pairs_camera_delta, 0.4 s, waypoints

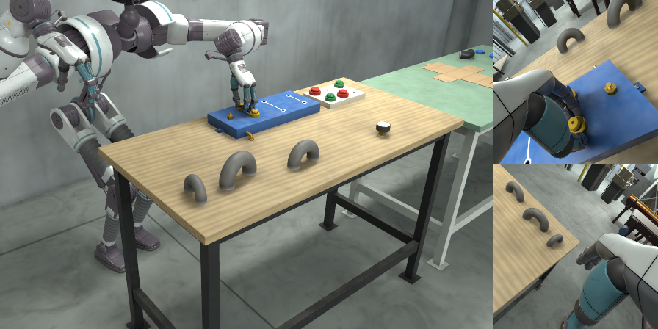R -487 -210 1422, -2 88 48, 84 28 -47, 119, tips 21 -14 152, 30 130 154, 6 130 155. L -17 -232 1942, -3 88 48, -67 -37 64, 28, tips 21 -33 153, 34 -82 154, 9 -82 154. Base. Camera 1640, 2 -88 -48

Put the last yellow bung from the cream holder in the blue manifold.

R: position x=+0 y=+0 z=+0 | L: position x=+0 y=-3 z=-1 rotation rx=+0.1 ry=+0.0 rz=+0.1 grip=+2 thumb thumb_x=+0 thumb_y=+1 thumb_z=+0 index index_x=+0 index_y=-1 index_z=+0 middle middle_x=+0 middle_y=-1 middle_z=+0
